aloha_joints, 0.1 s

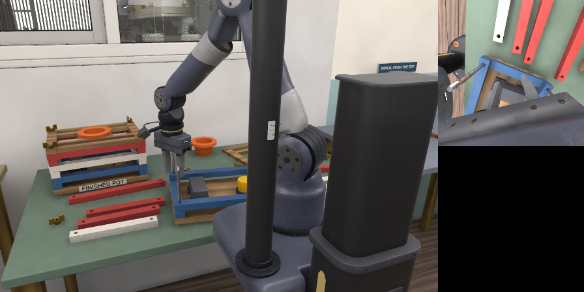R joints -36 29 104 0 47 96, 363 222 132, 0 0 -100, 86 51 0, 44. Torso joints 499. Base. Camera -546 417 549, 88 -33 -34, -35 -94 0
[-0.633, 0.504, 1.818, -0.006, 0.820, 1.667, 0.40, 0.499, 0.000, 0.000, 0.000]

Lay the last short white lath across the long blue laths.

[-0.775, 0.586, 1.728, 0.003, 0.825, 1.986, 0.40, 0.499, 0.000, 0.000, 0.000]
